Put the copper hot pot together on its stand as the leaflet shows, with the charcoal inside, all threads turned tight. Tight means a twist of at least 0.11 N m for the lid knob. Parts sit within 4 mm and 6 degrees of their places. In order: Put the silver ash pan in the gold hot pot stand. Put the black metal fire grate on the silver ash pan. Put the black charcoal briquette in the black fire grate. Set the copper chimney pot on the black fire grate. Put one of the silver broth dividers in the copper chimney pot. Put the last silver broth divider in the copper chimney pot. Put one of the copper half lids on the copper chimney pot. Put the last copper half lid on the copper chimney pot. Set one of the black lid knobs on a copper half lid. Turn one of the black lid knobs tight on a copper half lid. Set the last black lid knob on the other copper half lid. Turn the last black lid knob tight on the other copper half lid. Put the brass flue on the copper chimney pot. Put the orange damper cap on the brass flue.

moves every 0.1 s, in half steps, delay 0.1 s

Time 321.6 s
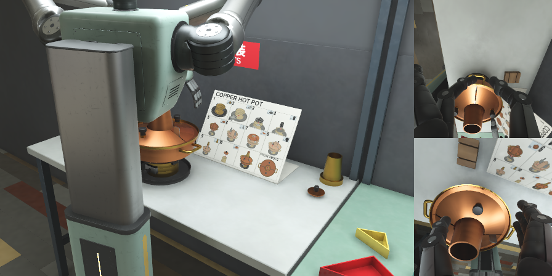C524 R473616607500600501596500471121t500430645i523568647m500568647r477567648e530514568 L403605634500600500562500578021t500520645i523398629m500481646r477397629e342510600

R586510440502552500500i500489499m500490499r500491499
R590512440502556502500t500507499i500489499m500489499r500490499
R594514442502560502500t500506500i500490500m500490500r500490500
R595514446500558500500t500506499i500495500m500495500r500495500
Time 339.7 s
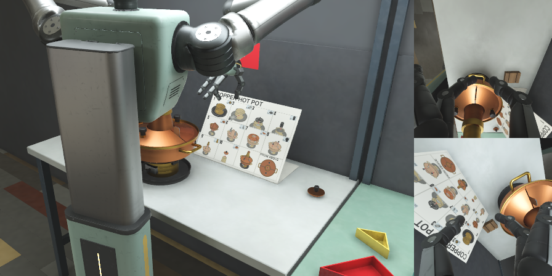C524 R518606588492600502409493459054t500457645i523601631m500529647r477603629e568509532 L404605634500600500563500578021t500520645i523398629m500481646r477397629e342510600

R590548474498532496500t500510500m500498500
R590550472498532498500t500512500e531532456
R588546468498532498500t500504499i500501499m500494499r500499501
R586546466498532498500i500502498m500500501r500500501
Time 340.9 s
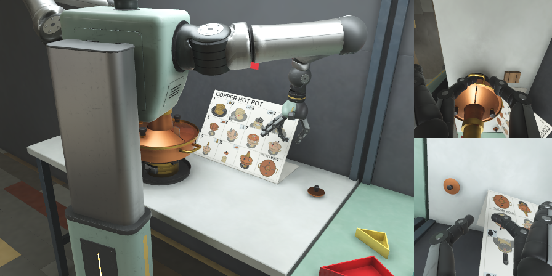C524 R576640564497600500405497532033t500474645i523600632m500524646r477602630e586536498 L404605634500600500562500578021t500520645i523398629m500481646r477397629e342510600

R571556449500528498500e502536466
R567558450500526496500
R557564452500524496500
R545564459500520498500
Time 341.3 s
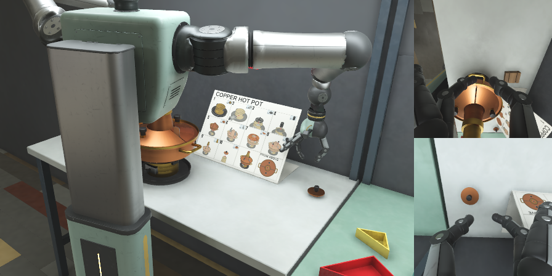C524 R592653553499600500414499551033t500474645i523600632m500525647r477603629e586544489 L404605634500600500562500578021t500520645i523398629m500481646r477397629e342511600

R528550474500512498500
R513534487500506498500
R502516496
R498504498
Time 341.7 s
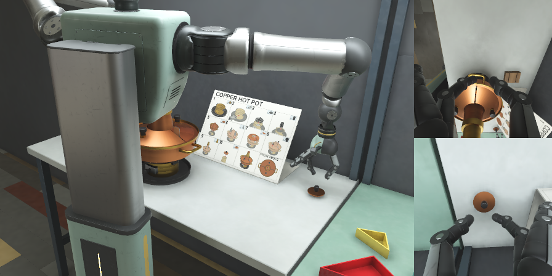C524 R599664547500600499420500560033t500474645i523600632m500525647r477603629e586548489 L404605634500600500563500578021t500520645i523398629m500481646r477397629e342511600

hold
hold
hold
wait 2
R496498500
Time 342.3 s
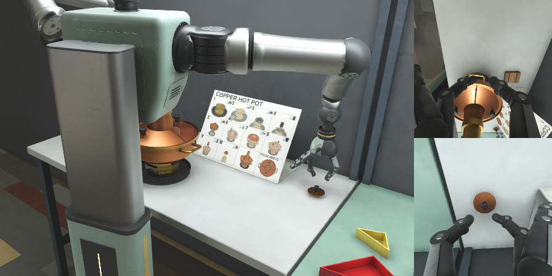C524 R599665547500600499420500560033t500474645i523600632m500525647r477603629e586548489 L404605634500600500562500578021t500520645i523398629m500481646r477397629e342511600

R494496500
hold
hold
hold
R494512498
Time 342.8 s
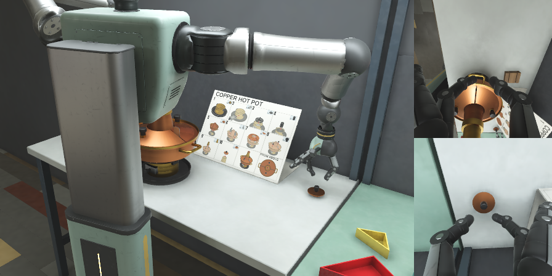C524 R599665547500600499420500560033t500474645i523600632m500525647r477603629e586548489 L404605634500600500562500578021t500520645i523398629m500481646r477397629e342511600

R488528499502500500500
R488538499
R492542499
R496538498
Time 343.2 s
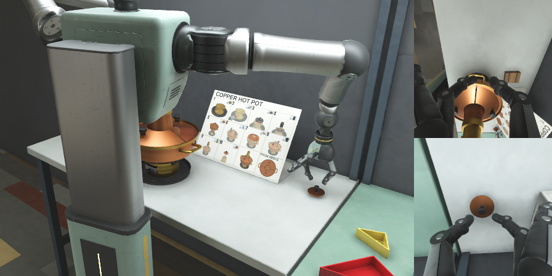C524 R597671547500600500420500560033t500474645i523600632m500525647r477603629e586550491 L404605634500600500562500578021t500520645i523398629m500481646r477397629e342511600

R496532498
R498516498
hold
hold
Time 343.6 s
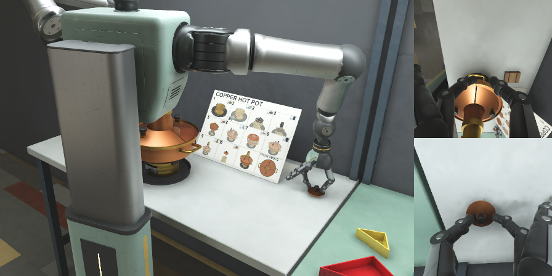C524 R597678547500600500420500560033t500474645i523600632m500525647r477603629e586553494 L404605634500600500563500578021t500520645i523398629m500481646r477397629e342511600

hold
R498498500t500502500i500503497m500498500
Rt500506500m500495500
Rt500509500m500492500
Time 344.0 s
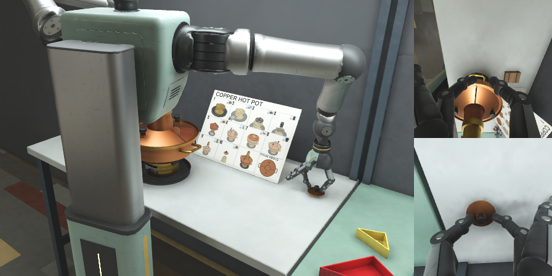C524 R597678547500600500420500560032t500474645i523600632m500524647r477603629e586553494 L404605634500600500562500578021t500520645i523398629m500481646r477397629e342511600

Rt500511500i500503497m500490500
Rt500502499m500497499
Rt500506498i500501499m500492497r500497503
Rt500509497i500498501m500486495r500494505
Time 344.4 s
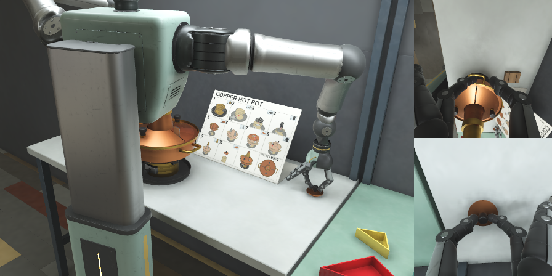C524 R597678547500600500420500560016t500482645i523599632m500516646r477603629e586553494 L404605634500600500562500578021t500520645i523398629m500481646r477397629e342511600

Rt500511496i500495504m500484494r500494505
Ri500495504r500494505
Ri500496503r500494505
Ri500497502r500494505
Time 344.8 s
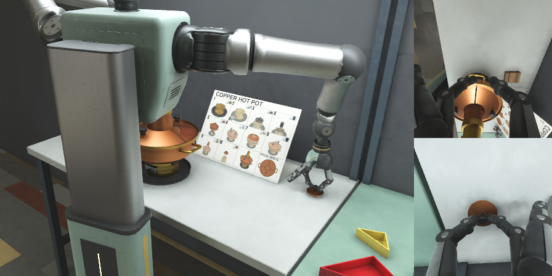C524 R597678547500600500420500560012t500484644i523592638m500514645r477596635e586553494 L404605634500600500562500578021t500520645i523398629m500481646r477397629e342511600

Rr500494504
hold
R498496498i500498501r500497502
R498482498i500498501r500495503
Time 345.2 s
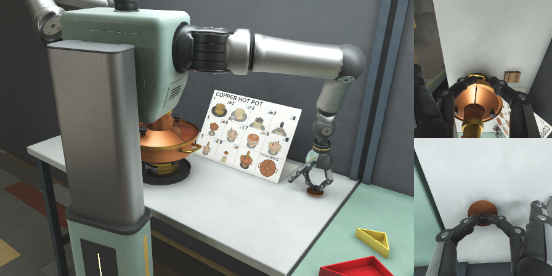C524 R597678547500600500420500560012t500484644i523589640m500514645r477589640e586553494 L404605634500600500562500578021t500520645i523398629m500481646r477397629e342511600

R498466500500498500500i500497502
R494444502i500496502r500497502
R488426507500498500500r500498501
R477412518500494500500
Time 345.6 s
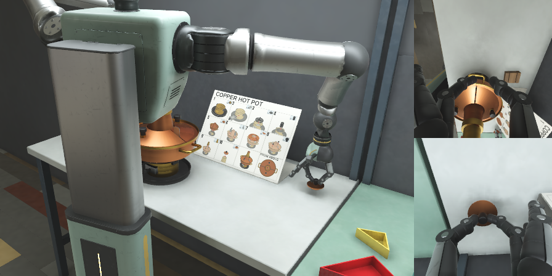C524 R596669547500600500420500559012t500484644i523585642m500514645r477585642e586550491 L404605634500600500562500578021t500520645i523398629m500481646r477397629e342511600

R464404524500490500500i500497501
R454408533498488500500i500497501r500499500
R446414540498486500500i500496502r500498501
R437420544500484500500i500496502r500498501e498470534
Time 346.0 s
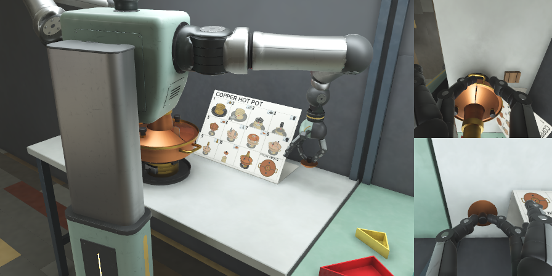C524 R588649554500600501415500553012t500484644i523581644m500514645r477583643e586545487 L404605634500600500562500578021t500520645i523398629m500481646r477397629e342511600

R431424545500482500500r500497501
R427428545498480500500
R425436543498480502500e496466556
R421436545500480502500r500498501e492456561
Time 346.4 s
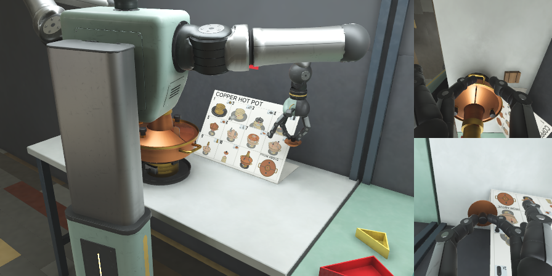C524 R573633564500600500408500540012t500484644i523578645m500514645r477580644e586539494 L404605634500600500562500578021t500520645i523398629m500481646r477397629e342510600

R419440543500480500500e484446569
R415442542500478500500e480444569
R414444538500478500500e474440568
R414448534498478500500e471448570
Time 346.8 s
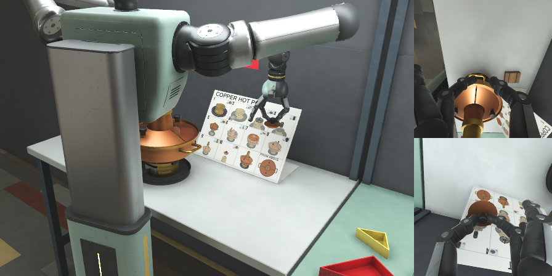C524 R555620574500600501403500525012t500484644i523578645m500514645r477578645e583528508 L404605634500600500562500578021t500520645i523398629m500481646r477397629e342511600

R410450534500476502500e464444566
R408452532500476502500e458440565
R406450528500478500500e454448565
R405454524500478500500e454460561
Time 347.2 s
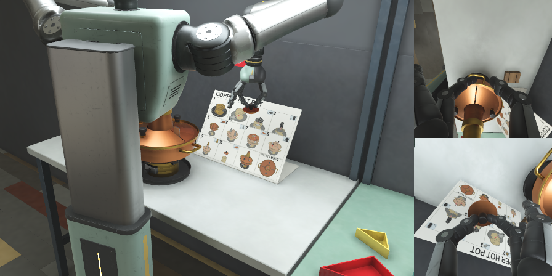C524 R535609582500600500400500507012t500484644i523578645m500514645r477578645e575515522 L404605634500600500563500578021t500520645i523398629m500481646r477397629e342510600

R403454522500476502500e450464559
R403454520500476502500e441452554
R403456516500476502500e433446548
R403454512500476500500e433452544
